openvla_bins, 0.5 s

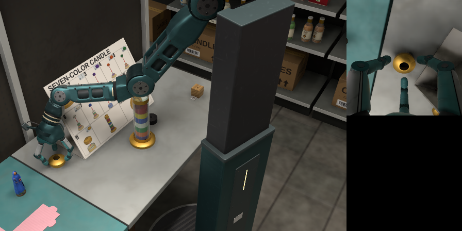R -419 142 1494, -1 76 64, 67 -47 57, 66, tips 0 -42 152, 35 20 152, -35 20 152. Base. Camera 1114, 1 -77 -64

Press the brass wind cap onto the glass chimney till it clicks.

128 138 137 128 128 128 96 128 135 128 122 124 128 134 124 128 128 128 128
